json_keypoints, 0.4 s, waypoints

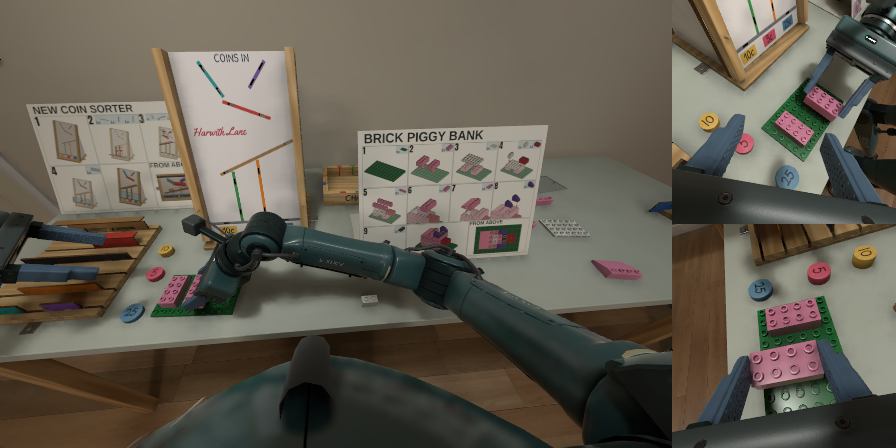R 370 239 53, 4 76 -65, 100 -5 0, 62. L 386 380 147, 33 -69 -65, -91 -42 -1, 73. Base. Head -5 43. Camera 112 -7 441, 73 -6 -68, -9 -100 0
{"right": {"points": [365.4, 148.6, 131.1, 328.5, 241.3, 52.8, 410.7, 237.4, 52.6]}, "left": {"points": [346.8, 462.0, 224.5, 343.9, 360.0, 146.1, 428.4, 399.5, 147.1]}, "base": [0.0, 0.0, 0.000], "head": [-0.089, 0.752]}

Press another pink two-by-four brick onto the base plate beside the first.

{"right": {"points": [365.7, 148.2, 120.4, 334.0, 240.8, 42.1, 406.1, 237.2, 42.0]}, "left": {"points": [346.8, 462.1, 224.5, 343.9, 360.0, 146.1, 428.5, 399.6, 147.1]}, "base": [-0.1, 0.0, 0.000]}
